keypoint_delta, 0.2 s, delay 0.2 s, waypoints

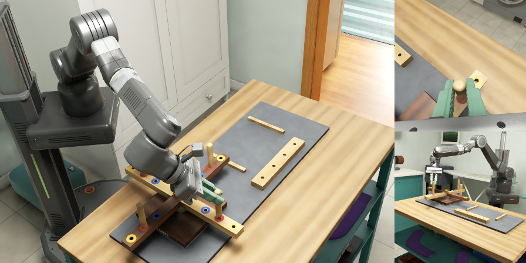R -16 848 795, 68 73 5, 8 0 -100, 15. Camera 1013, -5 63 78, 100 8 0

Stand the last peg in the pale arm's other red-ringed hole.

R499511500501500495500500504
